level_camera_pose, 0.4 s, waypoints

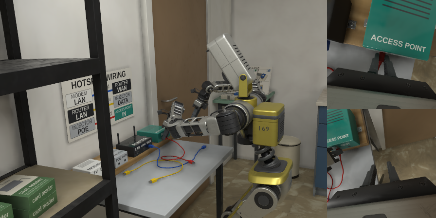R 164 527 1992, -39 89 23, 50 0 87, 31. L -23 613 1875, -38 90 22, 50 0 87, 15. Base. Camera 1476, -1 23 97, 100 5 0
R541632748461589523550500587031 L494653719462590522550500587015 B500500500

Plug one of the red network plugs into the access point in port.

R541631748461589523550500587031 L495653718463590521550500587031
